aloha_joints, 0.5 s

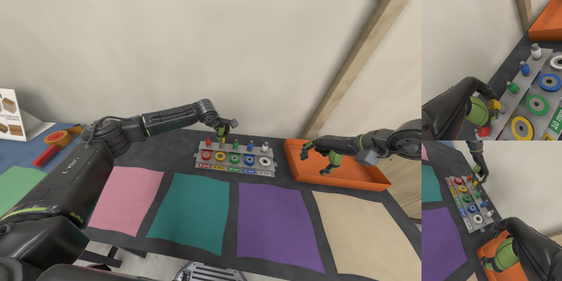R joints 104 79 -99 119 -91 56 -172, 441 -287 1018, 0 0 -100, 84 55 0, 52, tips 15 13 125, 24 80 126, 6 81 126, -10 40 66, -21 39 59. L joints 81 24 -84 82 61 -60 40, 598 30 945, -2 -3 -100, -91 41 1, 17, tips 15 -29 124, 24 -61 126, 6 -61 125, -10 -43 56, -22 -42 51. Torso joints 424. Base. Head 9 43. Camera 105 11 1397, 72 11 -69, 15 -99 0
[1.422, 0.415, -1.473, 1.424, 1.066, -1.046, 0.691, 0.18, 0.015, -0.029, 0.124, 0.024, -0.061, 0.126, 0.006, -0.061, 0.125, -0.010, -0.043, 0.056, -0.022, -0.042, 0.051, 1.817, 1.372, -1.732, 2.071, -1.585, 0.975, -2.998, 0.54, 0.015, 0.013, 0.125, 0.024, 0.080, 0.126, 0.006, 0.081, 0.126, -0.010, 0.040, 0.066, -0.021, 0.039, 0.059, 0.424, 0.000, 0.000, 0.000, 0.150, 0.758]

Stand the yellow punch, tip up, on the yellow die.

[1.409, 0.413, -1.476, 1.418, 1.056, -1.035, 0.691, 0.02, 0.018, -0.051, 0.116, 0.021, -0.047, 0.121, 0.006, -0.052, 0.121, -0.011, -0.043, 0.056, -0.021, -0.041, 0.051, 1.817, 1.372, -1.732, 2.071, -1.585, 0.975, -2.998, 0.54, 0.015, 0.013, 0.125, 0.024, 0.080, 0.126, 0.006, 0.080, 0.126, -0.010, 0.041, 0.065, -0.022, 0.039, 0.059, 0.424, 0.000, 0.000, 0.000, 0.151, 0.758]
